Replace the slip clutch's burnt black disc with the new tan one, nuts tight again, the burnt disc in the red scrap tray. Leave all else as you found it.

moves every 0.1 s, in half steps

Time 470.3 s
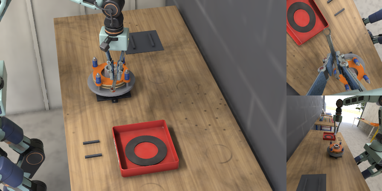C539 R471754601499600500400499510012e388668617

R508500497500498498500
hold
hold
hold
hold
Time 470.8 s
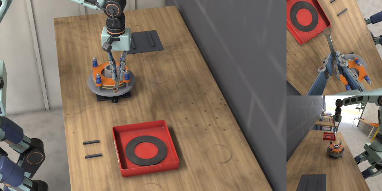C539 R472754601500600500400500509012e388669617

B502497500
B505493500
B509488500
B512483500
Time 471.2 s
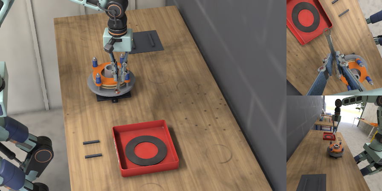C539 R475754599500600500400500509012e390669615

B516478500
B519474500
B521470499
B523468499
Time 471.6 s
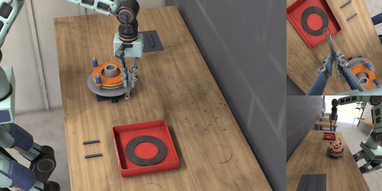C539 R485754589500600500400500509012e400669606

B524466500
B525465500
B526463500
B526464499
